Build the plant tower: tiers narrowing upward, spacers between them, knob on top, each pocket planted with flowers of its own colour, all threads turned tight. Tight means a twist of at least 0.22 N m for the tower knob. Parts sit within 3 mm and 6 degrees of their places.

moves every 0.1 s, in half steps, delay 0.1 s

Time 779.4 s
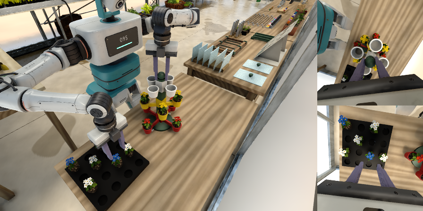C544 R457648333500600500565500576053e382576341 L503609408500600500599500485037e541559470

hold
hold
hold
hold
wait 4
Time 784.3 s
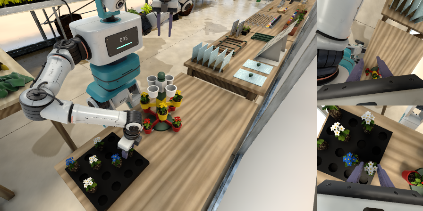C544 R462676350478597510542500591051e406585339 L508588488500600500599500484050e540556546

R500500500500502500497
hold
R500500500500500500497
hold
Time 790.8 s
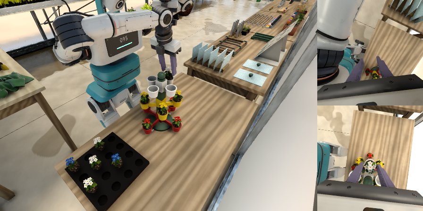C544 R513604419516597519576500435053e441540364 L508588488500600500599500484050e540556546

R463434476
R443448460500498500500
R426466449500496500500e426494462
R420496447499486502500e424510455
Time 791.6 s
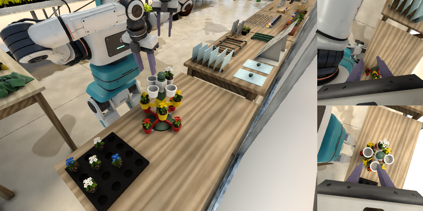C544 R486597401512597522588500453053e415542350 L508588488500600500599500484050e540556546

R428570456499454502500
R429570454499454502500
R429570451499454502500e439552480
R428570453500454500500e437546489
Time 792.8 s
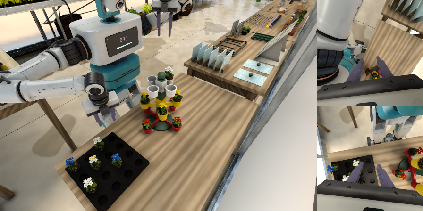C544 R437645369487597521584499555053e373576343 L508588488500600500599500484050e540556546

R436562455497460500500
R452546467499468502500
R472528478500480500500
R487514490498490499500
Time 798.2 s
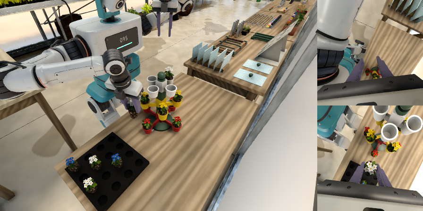C544 R474623373510597522590501456042e395563340 L508588488500600500599500484050e540556546

R586436520498568499500
R585436521500568500500
R583440525501568498500
R577450538500568497500e566438542
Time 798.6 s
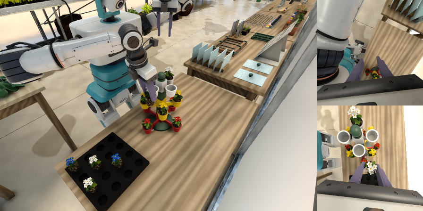C544 R493608378519597514557501418042e410553344 L508588488500600500599500484050e540556546

R569460555498568499500
R562470567500568500500
R554480571501564498500
R538488555500548497500
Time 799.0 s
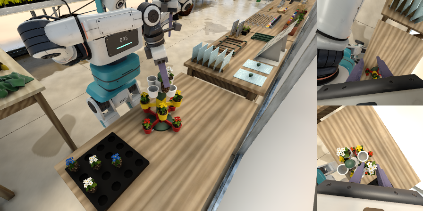C544 R509599389523597502508500400042e426539355 L508588488500600500599500484050e540556546

R523494536500530497500
R510496516501514498500
hold
hold
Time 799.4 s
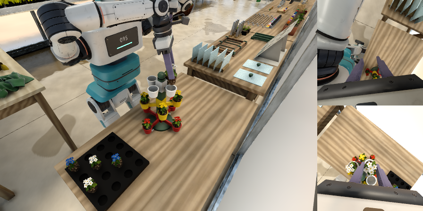C544 R515597398524597495482500402042e434534364 L508588488500600500599500484050e540556546

hold
hold
hold
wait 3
R500512500
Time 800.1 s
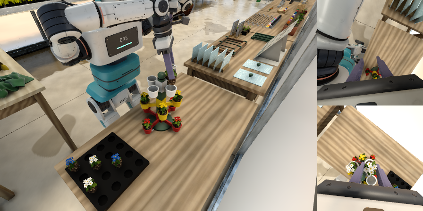C544 R515597398524597496482500402042e433534364 L508588488500600500599500484050e540556546

R500528500
R500546500
R500556500502502501500
R500552500
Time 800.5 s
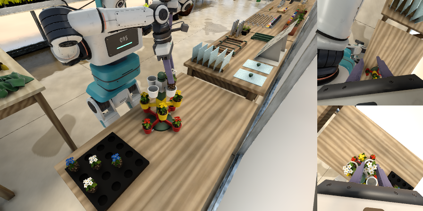C544 R515603398524597496482500402042e434536362 L508588488500600500599500484050e540556546

R500540500500500500500e507508498
R500526500
R500514500500500500511
R500506500
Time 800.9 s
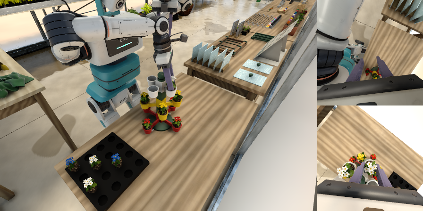C544 R515612398524597496482500402042e436539361 L508588488500600500599500484050e540556546

hold
hold
hold
hold
R500488500
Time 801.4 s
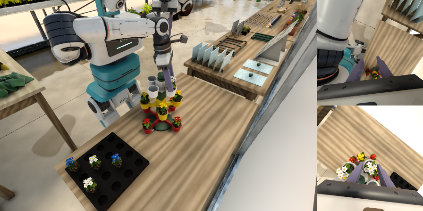C544 R515613398524597496482500402053e436539361 L508588488500600500599500484050e540556546

R500472500
R500446500
R497430498500496500500
R483434489500484500500
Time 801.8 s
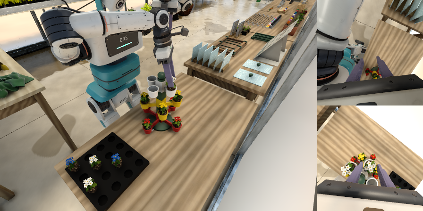C544 R515604398524597496482500402053e435537362 L508588488500600500599500484050e540556546

R466450476500472500500
R444472461500454500500
R429494451500438500500
R423516446499432502500e421546445
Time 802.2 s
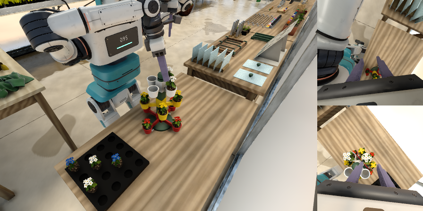C544 R506595391524597503510500401053e425537357 L508588488500600500599500484050e540556546

R424532448499432502500e425550453
R427546450499436502500
R427558450499438502500
R427564450499438502500
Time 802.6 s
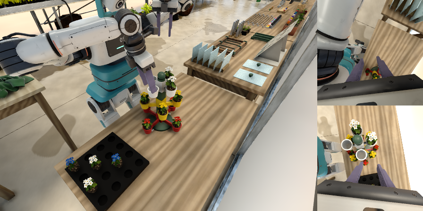C544 R489603380520597513557499418053e408549345 L508588488500600500599500484050e540556546

R427564450502438501500
R427562450502438501500
R427564450499436502500
R427564447497436500500e449532500
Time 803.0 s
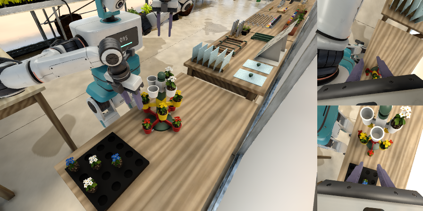C544 R473617368512597522589500454053e393563341 L508588488500600500599500484050e540556546

R427562447499438502500
R427562447499438502500
R427564447500438500500
R427564447500438500500
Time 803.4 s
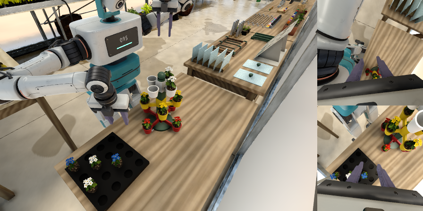C544 R456632357500597525600500500053e382571341 L508588488500600500599500484050e540556546

R427564447497438500500
R427562447497438500500
R428562446499438502500
R430562447499440502500
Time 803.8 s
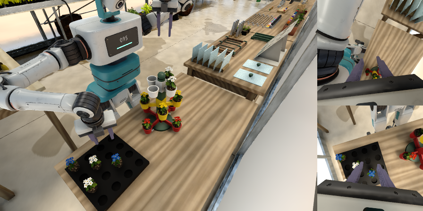C544 R440646345489597522589500546053e374577343 L508588488500600500599500484050e540556546

R436556449500444500500
R451540462500458500500
R470526476498474499500
R487512490497486500500
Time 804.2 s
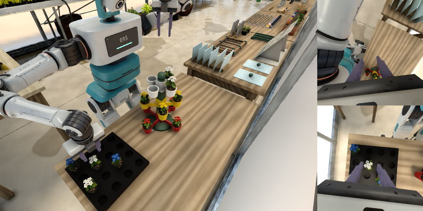C544 R428656336482597518569499573053e368580345 L508588488500600500599500484050e540556546

hold
hold
hold
hold
R500510500
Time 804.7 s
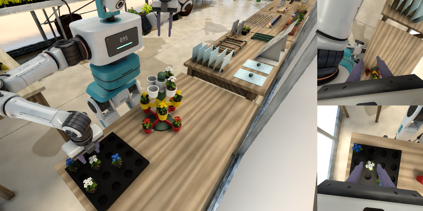C544 R426658335481597515564500577053e368580345 L508588488500600500599500484050e540556546

R500522500
R500538500e505502497
R502552501e509502495
R502558501
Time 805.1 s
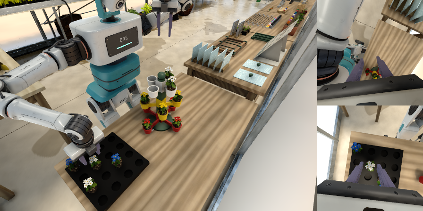C544 R426662334481597515564500577053e369581345 L508588488500600500599500484050e540556546

R501556498
R500542500
R500526500501502498500
R500512500
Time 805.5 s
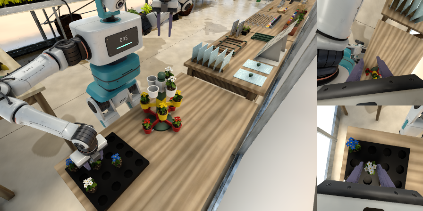C544 R426674335481597515564500577053e371583344 L508588488500600500599500484050e540556546

hold
hold
R500500500500500500497
R500500500500500500496
hold
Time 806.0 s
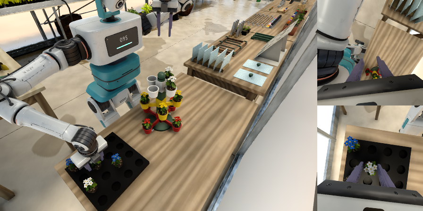C544 R426676335482597516565500576053e372583344 L508588488500600500599500484050e540556546

hold
R500500500500500500497
hold
R500500500500500500497
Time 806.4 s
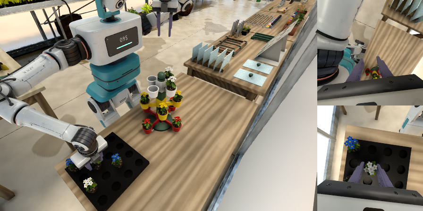C544 R426676335482597516565500576046e372583344 L508588488500600500599500484050e540556546

hold
R500500500500500500497
hold
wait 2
R500486500
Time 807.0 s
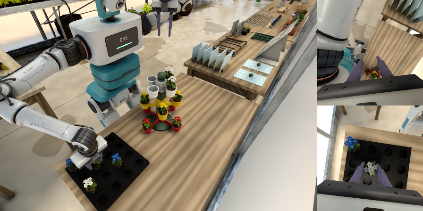C544 R426676335482597516565500576042e372583344 L508588488500600500599500484050e540556546

R500470500
R502446504500502500500
R507426508500506500500
R520422526500520500500
